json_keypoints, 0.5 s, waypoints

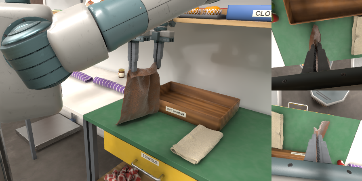R 446 65 301, 0 0 -100, -37 93 0, 4. L 619 135 281, -4 -1 -100, 37 -93 -1, 6. Base. Camera 41 -682 529, 46 81 -36, 87 -48 3
{"right": {"points": [445.9, 64.6, 421.1, 450.8, 53.5, 301.1, 441.7, 76.2, 301.1]}, "left": {"points": [623.2, 135.6, 401.1, 623.5, 122.9, 281.1, 614.1, 146.7, 281.2]}, "base": [0.0, 0.0, 0.000]}

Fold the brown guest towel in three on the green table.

{"right": {"points": [444.1, 64.5, 426.2, 449.2, 53.6, 306.2, 440.2, 75.9, 306.3]}, "left": {"points": [621.2, 135.5, 403.0, 619.5, 123.0, 283.1, 610.5, 145.9, 283.3]}, "base": [0.2, 0.0, 0.000]}
